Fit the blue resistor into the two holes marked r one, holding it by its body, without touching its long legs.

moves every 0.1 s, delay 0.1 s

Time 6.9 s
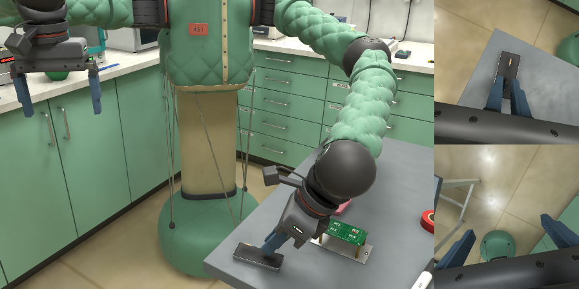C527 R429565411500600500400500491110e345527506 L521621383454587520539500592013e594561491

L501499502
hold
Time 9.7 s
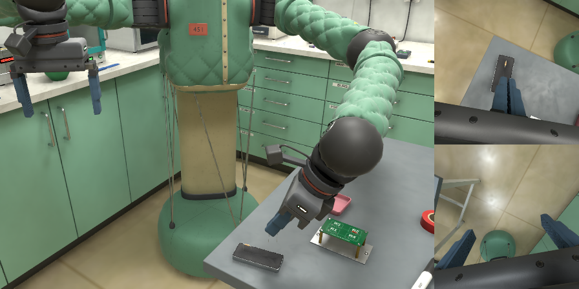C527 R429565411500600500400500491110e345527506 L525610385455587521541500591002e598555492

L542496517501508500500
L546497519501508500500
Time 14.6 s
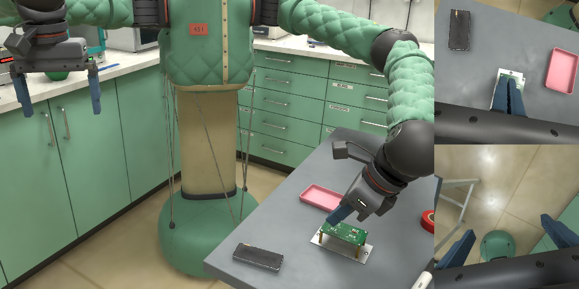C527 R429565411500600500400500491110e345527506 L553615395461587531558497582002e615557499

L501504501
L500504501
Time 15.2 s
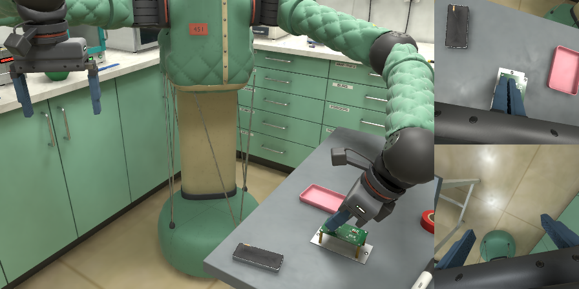C527 R429565411500600500400500491110e345527506 L553618395461587531558497582002e614559500

hold
hold
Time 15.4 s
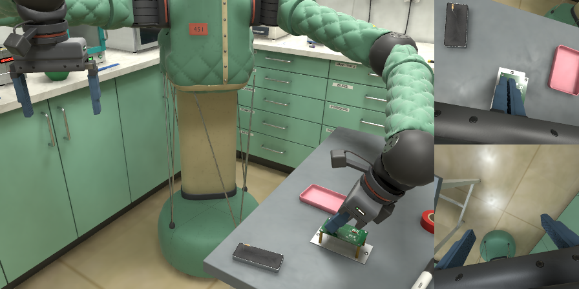C527 R429565411500600500400500491110e345527506 L553619395461587531558497582002e614559499

hold
L501498501500500500511
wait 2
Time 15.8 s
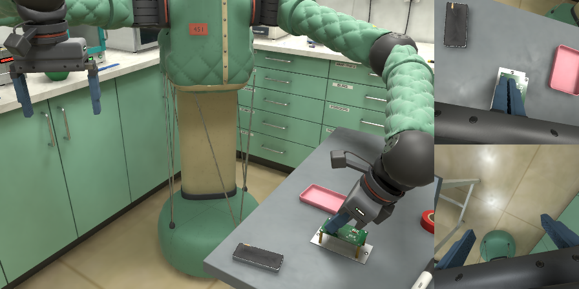C527 R429565411500600500400500491110e345527506 L553619395461587531558497582002e614559499

hold
hold
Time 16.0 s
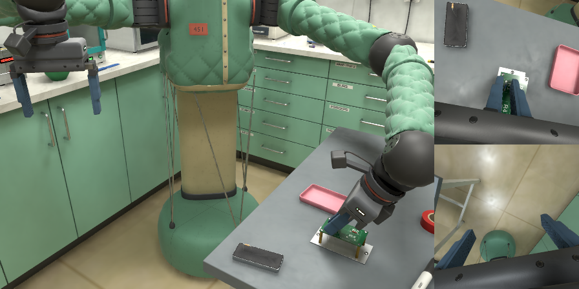C527 R429565411500600500400500491110e345527506 L553619395461587531558497582013e614559499

L500496502
L500494502e486498492
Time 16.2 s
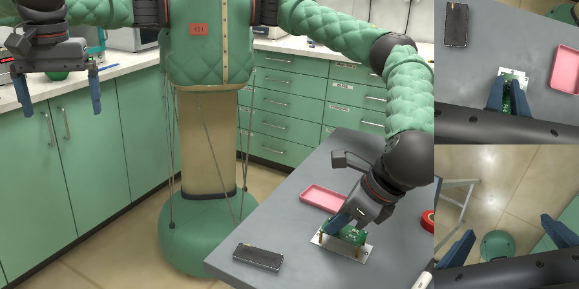C527 R429565411500600500400500491110e345527506 L553619395461587531558497582013e614559499

L501493502
L502495504
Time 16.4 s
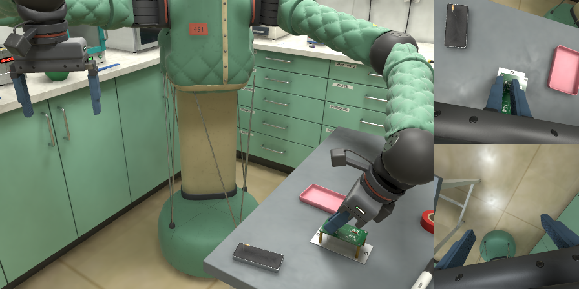C527 R429565411500600500400500491110e345527506 L553618395461587531558497582013e614558499

L503498506
L504499507
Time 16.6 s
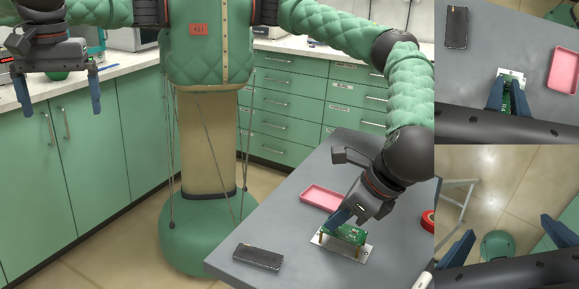C527 R429565411500600500400500491110e345527506 L553617396461587531558497582013e616557500

L503499507
L503500505
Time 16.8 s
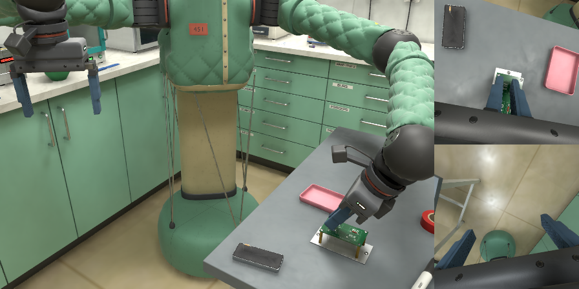C527 R429565411500600500400500491110e345527506 L554617397461587531558497582013e617558501

L501500503
L500501502
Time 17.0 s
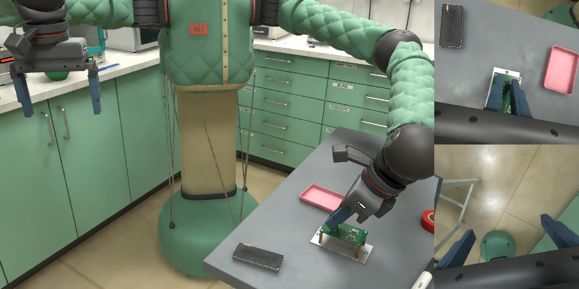C527 R429565411500600500400500491110e345527506 L554618398461587531558497582013e618558501

L500501502
L501501501
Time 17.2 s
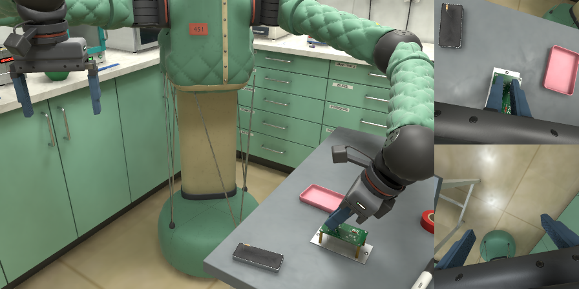C527 R429565411500600500400500491110e345527506 L554618398461587531558497582013e618558501

L501500501
hold
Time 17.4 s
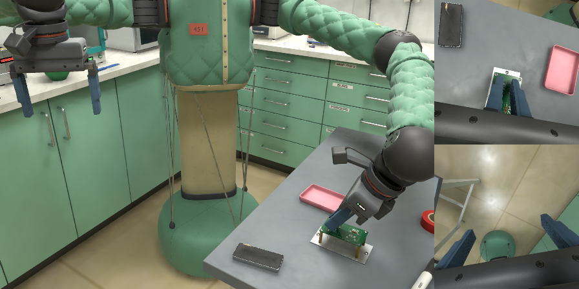C527 R429565411500600500400500491110e345527506 L554619397461587531558497582013e617558501

hold
L501500502
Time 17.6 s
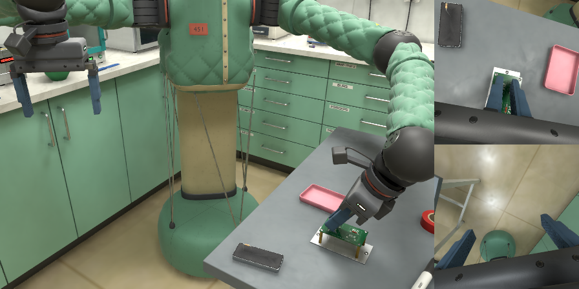C527 R429565411500600500400500491110e345527506 L554619398461587531558497582013e617558501

hold
hold
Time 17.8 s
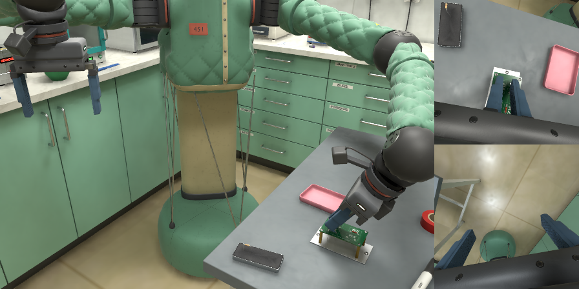C527 R429565411500600500400500491110e345527506 L554619398461587531558497582012e618558501

hold
L500500501
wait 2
L501494502
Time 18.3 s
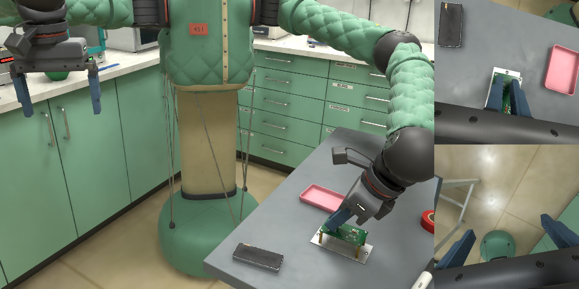C527 R429565411500600500400500491110e345527506 L554619398461587531558497582013e617558501

L501487501
L502476500
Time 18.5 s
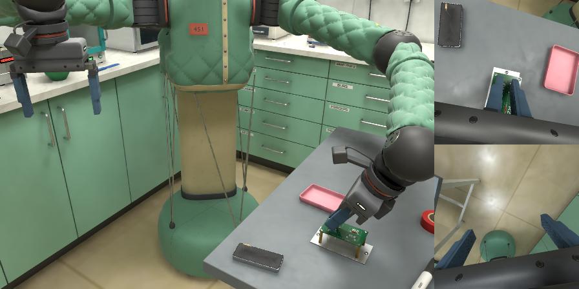C527 R429565411500600500400500491110e345527506 L554617397461587531558497582013e618558501

L503468500
L505461499e488485492
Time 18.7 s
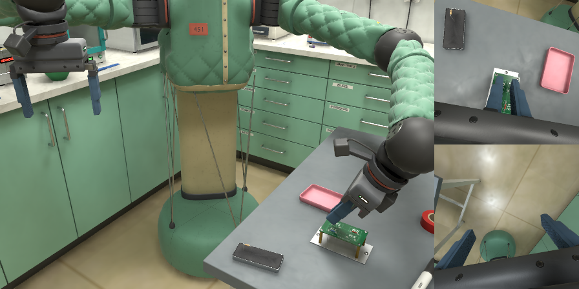C527 R429565411500600500400500491110e345527506 L555611397461587531558497582013e618555501

L506461498e486484491
L507467497e485487491
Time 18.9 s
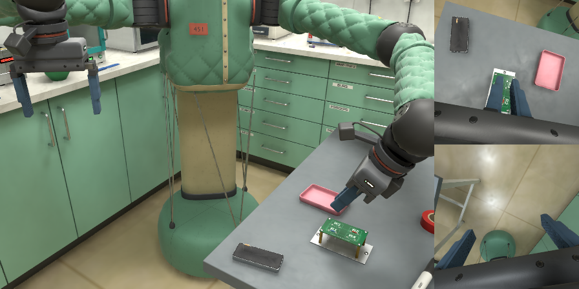C527 R429565411500600500400500491110e345527506 L555605397461587531558497582013e618553501

L506475498e485491491
L504487499e485499492
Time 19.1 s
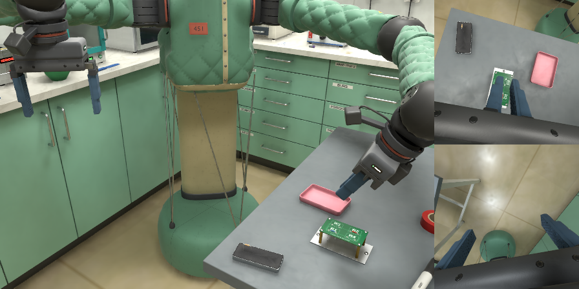C527 R429565411500600500400500491110e345527506 L557598396461587531558497582013e618548501

Le486502493
hold
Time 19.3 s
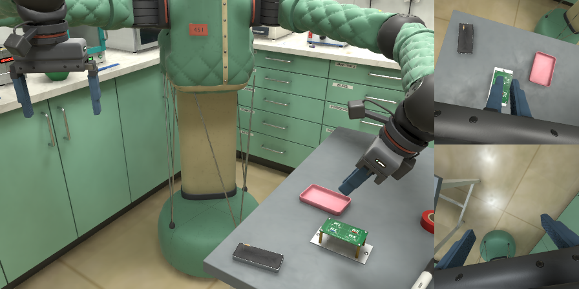C527 R429565411500600500400500491110e345527506 L557597395461587531558497582013e618548500

hold
hold
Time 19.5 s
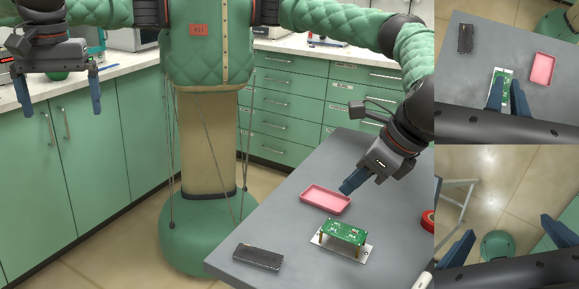C527 R429565411500600500400500491110e345527506 L557597395461587531558497582013e618547501

hold
hold
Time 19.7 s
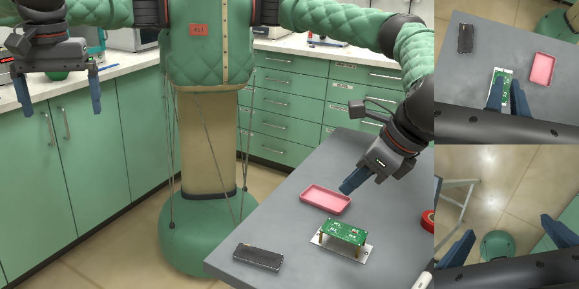C527 R429565411500600500400500491110e345527506 L557597395461587531558497582013e618547501

hold
hold
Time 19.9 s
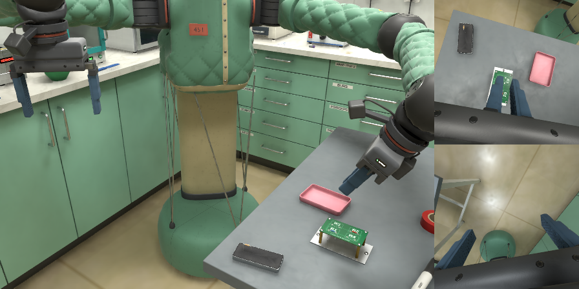C527 R429565411500600500400500491110e345527506 L557597395461587531558497582013e618547501

hold
hold
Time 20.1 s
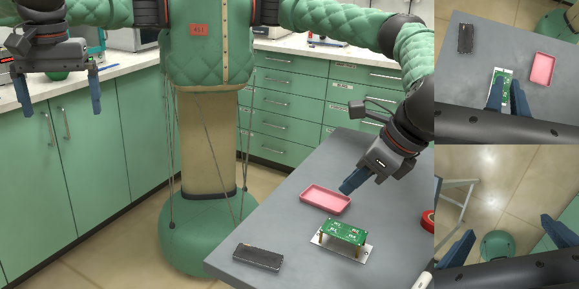C527 R429565411500600500400500491110e345527506 L557597395461587531558497582013e618548501

done
